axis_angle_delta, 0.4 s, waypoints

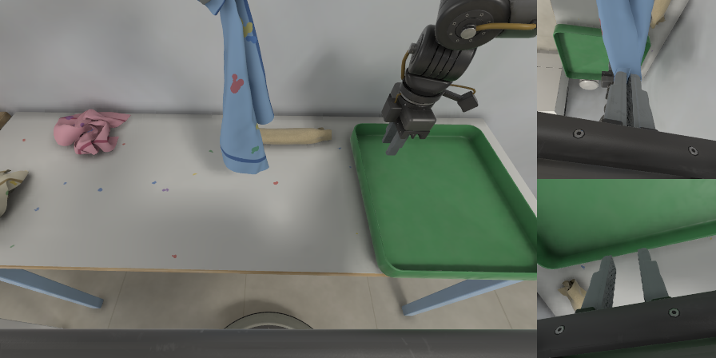R 518 -271 141, 0 0 -100, -100 2 0, 26. L 483 76 450, 14 -50 -86, 98 -2 17, 3. Base. Head 0 55. Camera 122 0 570, 57 0 -82, 0 -100 0

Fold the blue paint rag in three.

right rotation: -0.47 -0.88 0.01 0.1
left position: 0.0 0.0 0.0; rotation: -0.04 0.55 0.84 0.3; gripper: 0.4
base: 0.0 0.0 0.0
